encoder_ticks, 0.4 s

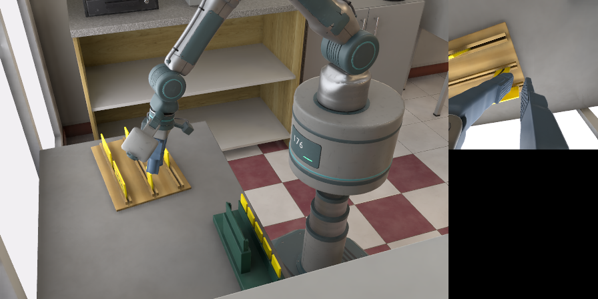R joints 3 40 100 1 25 33, 654 -32 117, 25 -1 -97, 59 80 14, 20. Torso joints 250. Camera 952 897 862, -39 -71 -58, -87 49 -1
2083,2501,3191,2056,2335,2429,20,250

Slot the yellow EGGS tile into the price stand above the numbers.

2145,2648,2874,2042,2634,2856,20,250
